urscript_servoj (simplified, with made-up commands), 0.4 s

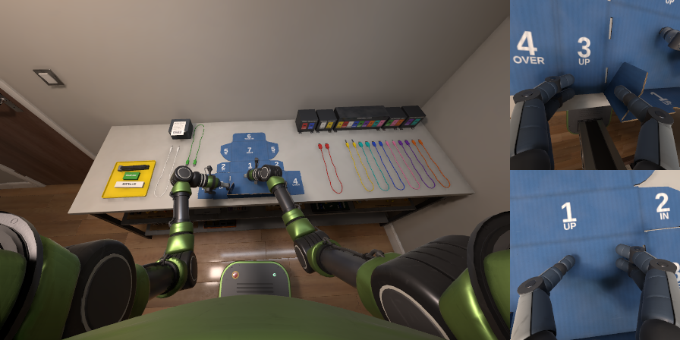R joints -20 11 74 34 -53 85, 608 -9 823, 48 -5 -87, 1 -100 6, 59, tips 0 -38 146, 12 38 146, -12 38 147. L joints 11 2 91 55 -93 79, 505 176 857, 18 -25 -95, 0 -97 25, 58, tips 0 37 145, 12 -38 147, -12 -38 147. Torso joints 704. Base. Head 0 58. Camera 95 1 1696, 53 0 -85, 0 -100 0
right: servoj([-0.3451, 0.1998, 1.2907, 0.5900, -0.9304, 1.4809])
right: rq_move(135)
right: set_thumb([0.000, -0.038, 0.146])
right: set_index([0.012, 0.038, 0.146])
right: set_middle([-0.012, 0.038, 0.147])
left: servoj([0.1989, 0.0353, 1.5816, 0.9685, -1.6226, 1.3819])
left: rq_move(138)
left: set_thumb([0.000, 0.037, 0.145])
left: set_index([0.012, -0.038, 0.147])
left: set_middle([-0.012, -0.038, 0.147])
set_torso([0.704])
set_base([0.000, 0.000, 0.0000])
set_head([0.0002, 1.0122])

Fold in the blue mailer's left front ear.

right: servoj([-0.3392, 0.2125, 1.2291, 0.6175, -0.9033, 1.4409])
right: rq_move(130)
right: set_thumb([0.000, -0.041, 0.146])
right: set_index([0.012, 0.038, 0.147])
right: set_middle([-0.012, 0.038, 0.149])
left: servoj([0.0946, -0.0416, 1.6285, 0.9680, -1.5189, 1.4181])
left: rq_move(131)
left: set_thumb([0.000, 0.041, 0.145])
set_torso([0.703])
set_base([0.000, 0.000, 0.0001])
set_head([0.0026, 1.0113])
